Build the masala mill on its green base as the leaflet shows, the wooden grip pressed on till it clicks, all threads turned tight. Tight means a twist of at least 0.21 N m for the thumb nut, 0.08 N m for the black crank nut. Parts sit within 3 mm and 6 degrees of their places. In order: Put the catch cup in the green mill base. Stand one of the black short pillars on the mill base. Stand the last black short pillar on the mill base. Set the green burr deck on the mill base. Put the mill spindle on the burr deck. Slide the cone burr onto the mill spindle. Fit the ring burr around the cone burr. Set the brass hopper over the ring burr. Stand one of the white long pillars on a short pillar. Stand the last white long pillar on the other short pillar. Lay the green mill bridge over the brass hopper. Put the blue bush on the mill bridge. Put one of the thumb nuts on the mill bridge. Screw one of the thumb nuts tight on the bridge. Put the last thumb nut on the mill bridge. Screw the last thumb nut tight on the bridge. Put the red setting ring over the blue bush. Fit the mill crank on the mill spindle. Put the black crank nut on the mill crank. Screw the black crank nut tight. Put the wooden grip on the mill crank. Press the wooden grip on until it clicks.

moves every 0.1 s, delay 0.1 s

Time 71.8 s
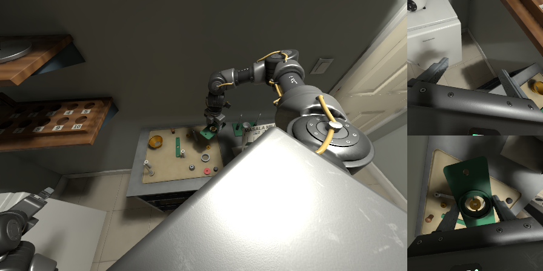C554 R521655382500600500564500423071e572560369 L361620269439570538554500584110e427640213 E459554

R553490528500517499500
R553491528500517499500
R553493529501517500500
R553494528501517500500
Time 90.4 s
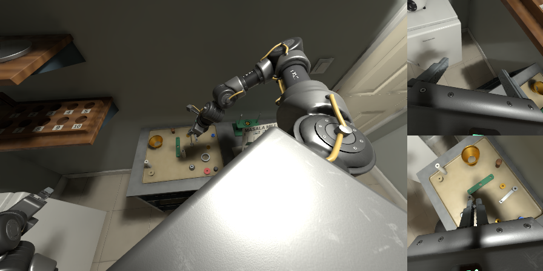C554 R485643364447584515527500596007e579554367 L361620269439570538554500584110e427640213 E459554

R553494526
R554495525
R554496524
R555497525
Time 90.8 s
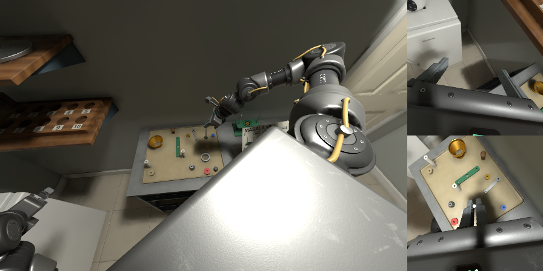C554 R506641374447584515527500596007e600553356 L361620269439570538554500584110e427640213 E459554

R555499524
R554500524
R555502523
R554502523
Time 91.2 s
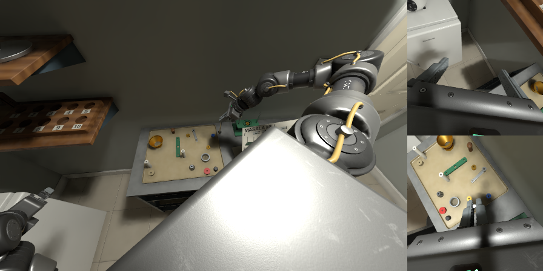C554 R528641384447584515527500596007e614553344 L361620269439570538554500584110e426640213 E459554

R555504522
R556504522
R555504522e510503487
R555504523e507502490
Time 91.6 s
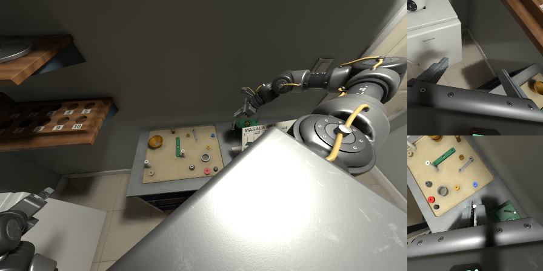C554 R550642393447584515527500596007e620553337 L361620269439570538554500584110e427640213 E459554

R554504524e503502496
R551506525500500499500
R540510531
R526513536
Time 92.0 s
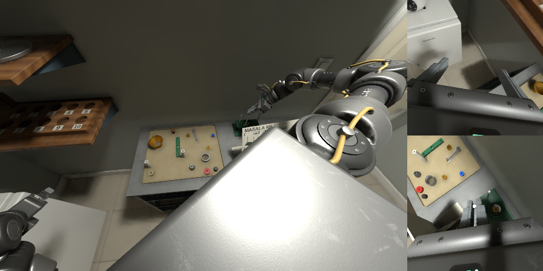C554 R571644402447584515527500596007e619553339 L361620269439569538554500584110e426640213 E459554

R513513531
R504510522
R500505510
R499501503
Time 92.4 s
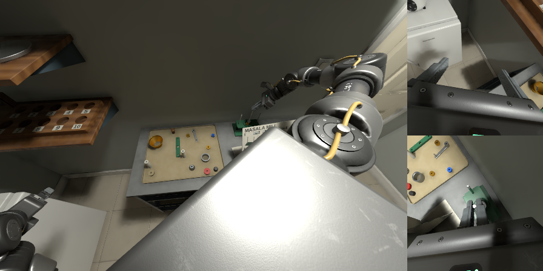C554 R577649413447584514527500596007e611554346 L361620269439570538554500584110e427640212 E459554

hold
hold
hold
hold
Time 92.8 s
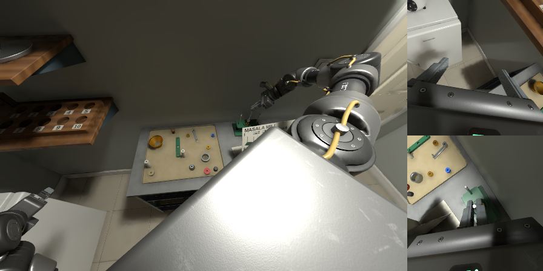C554 R576649414448584515527500596007e611554347 L361620269439569538554500584110e426641213 E459554

hold
R499499499
hold
hold
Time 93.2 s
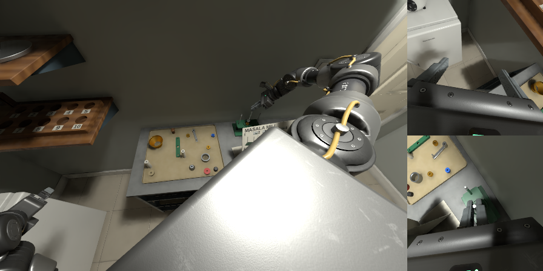C554 R576649413448584515527500596007e611554347 L361620269439570538554500584110e427640213 E459554

hold
R500503500
R501506499
R501508499
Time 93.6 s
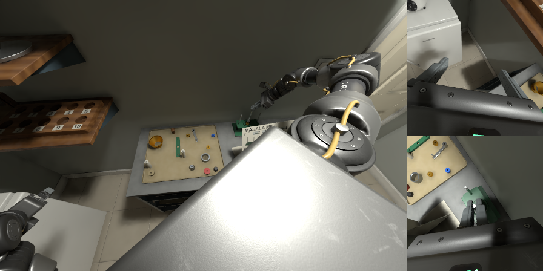C554 R576650413448584514527500596007e611555347 L361620269439570538554500584110e427640213 E459554

R500508500
R500508500
R500508500
R500507499
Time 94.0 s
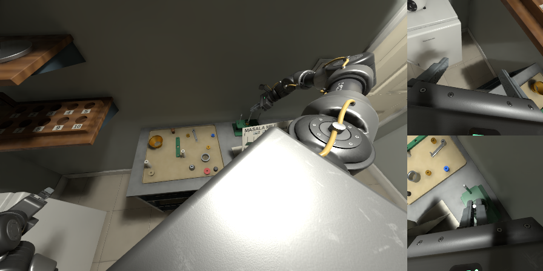C554 R576654413448584515527500596007e609556348 L361620269439570538554500584110e427640213 E459554

R500506499
hold
hold
hold
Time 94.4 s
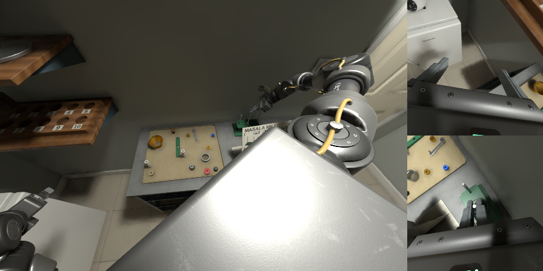C554 R576655413448584515527500596007e609556349 L361620269439570538554500584110e427640213 E459554

hold
hold
R500500500500500500513
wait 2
R499500500
